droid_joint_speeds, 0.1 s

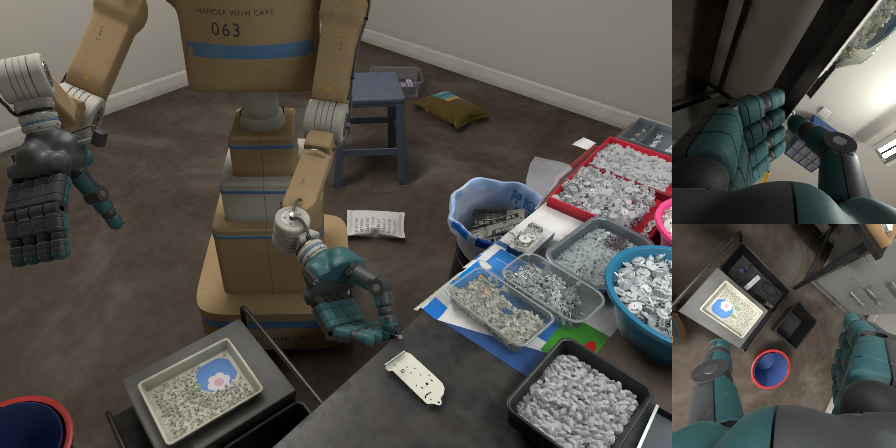R joints 36 27 101 38 -101 33, 643 -253 865, 43 22 -87, 89 -26 37, 156, tips 0 -96 181, 43 93 184, 14 93 184, -14 93 184, -43 93 184. L joints 32 -6 55 -83 -51 -57, 747 272 723, 76 61 -23, -21 55 81, 3, tips 0 19 181, 43 -9 182, 14 -9 182, -14 -9 182, -43 -9 182. Torso joints 411. Camera 1357 188 1457, -78 1 -63, 1 100 0

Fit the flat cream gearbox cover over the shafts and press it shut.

[0.00, 0.00, 0.00, 0.00, 0.00, 0.00, 0.00, 0.000, 0.000, 0.000, 0.000, 0.000, 0.000, 0.000, 0.000, 0.000, 0.000, 0.000, 0.000, 0.000, 0.000, 0.000, 0.04, 0.04, -0.06, 0.02, 0.01, 0.02, 0.99, 0.000, 0.000, 0.000, 0.000, 0.000, 0.000, 0.000, 0.000, 0.000, 0.000, 0.000, 0.000, 0.000, 0.000, 0.000, 0.000]
